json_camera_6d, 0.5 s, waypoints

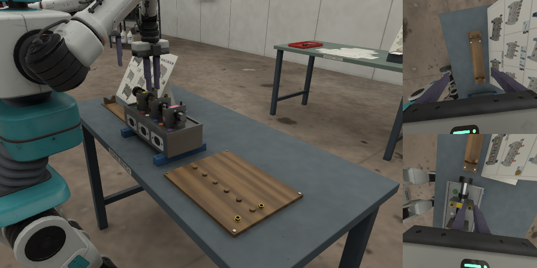R -182 -179 1129, -1 90 43, 77 -27 58, 22. L -412 -293 1276, -1 90 43, 80 -25 54, 128. Base. Camera 504, 1 -90 -43
{"right": {"position": [-0.182, -0.179, 1.129], "rotation": [-0.638, -0.336, 0.693, 0.770, -0.266, 0.580], "gripper": 0.022}, "left": {"position": [-0.412, -0.293, 1.276], "rotation": [-0.594, -0.352, 0.723, 0.804, -0.251, 0.539], "gripper": 0.128}, "base": [0.000, 0.000, 0.000]}

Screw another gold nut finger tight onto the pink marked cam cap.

{"right": {"position": [-0.166, -0.191, 1.086], "rotation": [-0.741, -0.295, 0.604, 0.672, -0.312, 0.672], "gripper": 0.022}, "left": {"position": [-0.413, -0.293, 1.276], "rotation": [-0.594, -0.352, 0.723, 0.804, -0.249, 0.540], "gripper": 0.128}, "base": [0.000, 0.000, 0.000]}
